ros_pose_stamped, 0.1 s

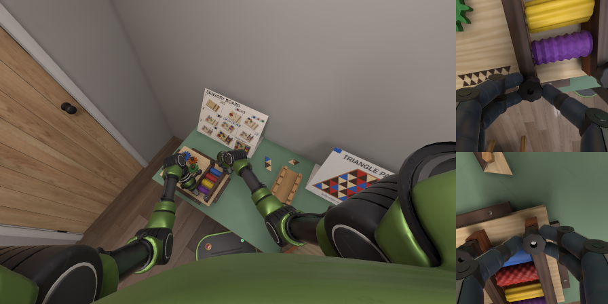R 508 -63 82, -1 0 -100, -77 -64 1, 20, tips 0 -19 144, 12 17 145, -12 19 146. L 419 130 82, 1 1 -100, -85 -53 -2, 20, tips 0 19 144, 12 -19 146, -12 -17 146. Base. Camera 100 -11 1024, 48 -8 -88, -16 -99 0
right_pose: {position: {x: 0.5080, y: -0.0634, z: 0.0820}, orientation: {x: 0.906, y: -0.423, z: -0.004, w: 0.003}}
right_gripper: {position: 0.0198}
right_thumb: {thumb_x: 0.0000, thumb_y: -0.0188, thumb_z: 0.1442}
right_index: {index_x: 0.0115, index_y: 0.0171, index_z: 0.1455}
right_middle: {middle_x: -0.0115, middle_y: 0.0193, middle_z: 0.1463}
left_pose: {position: {x: 0.4191, y: 0.1296, z: 0.0824}, orientation: {x: -0.876, y: 0.482, z: -0.005, w: 0.006}}
left_gripper: {position: 0.0199}
left_thumb: {thumb_x: 0.0000, thumb_y: 0.0189, thumb_z: 0.1439}
left_index: {index_x: 0.0115, index_y: -0.0187, index_z: 0.1457}
left_middle: {middle_x: -0.0115, middle_y: -0.0174, middle_z: 0.1455}
base: {forward: 0.0000, left: 0.0000, turn_left: 0.000}

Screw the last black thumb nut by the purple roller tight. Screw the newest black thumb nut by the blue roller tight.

right_pose: {position: {x: 0.5064, y: -0.0618, z: 0.0958}, orientation: {x: 0.960, y: -0.279, z: -0.001, w: 0.001}}
right_gripper: {position: 0.0211}
right_thumb: {thumb_x: 0.0000, thumb_y: -0.0204, thumb_z: 0.1443}
right_index: {index_x: 0.0115, index_y: 0.0185, index_z: 0.1455}
right_middle: {middle_x: -0.0115, middle_y: 0.0207, middle_z: 0.1463}
left_pose: {position: {x: 0.4195, y: 0.1286, z: 0.0957}, orientation: {x: -0.940, y: 0.340, z: -0.002, w: 0.004}}
left_gripper: {position: 0.0207}
left_thumb: {thumb_x: 0.0000, thumb_y: 0.0205, thumb_z: 0.1440}
left_index: {index_x: 0.0115, index_y: -0.0197, index_z: 0.1458}
left_middle: {middle_x: -0.0115, middle_y: -0.0184, middle_z: 0.1455}
